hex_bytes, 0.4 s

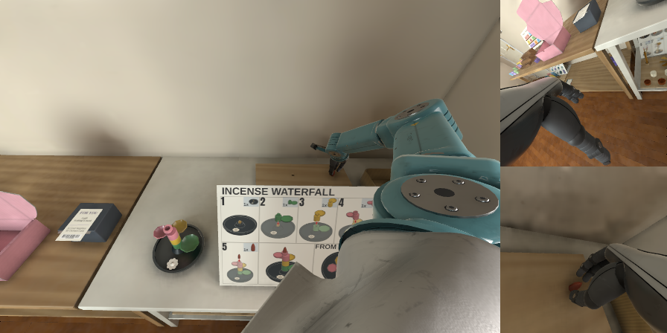R 375 576 618, 1 100 0, 76 -1 65, 27, tips 15 27 124, 24 69 125, 6 69 125. L -366 555 -160, 4 100 -4, 71 -6 -70, 96, tips 15 12 123, 21 -106 124, 4 -106 125. Base. Head -45 42. Camera 620, 0 67 75, 100 0 0

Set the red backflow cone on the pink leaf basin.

7FD7FF874800800800C648018457F37FF7D67FB7FF7E37FC800800800800800800000800800800800800800800800800800800800800800
